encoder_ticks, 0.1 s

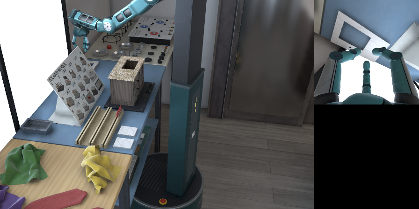R joints 3 46 52 -38 -83 -109, 634 -98 180, 0 0 -100, -28 96 0, 34, tips 0 -26 153, 22 13 153, -22 13 152. Torso joints 834. Base. Camera -693 1611 1120, 36 -76 -54, -90 -43 1
2086,2567,2634,1621,1101,802,34,0,-26,153,22,13,153,-22,13,152,834,0,0,2048

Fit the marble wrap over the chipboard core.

2086,2545,2687,1623,1078,785,34,0,-26,153,22,13,153,-22,13,152,834,35,0,2034
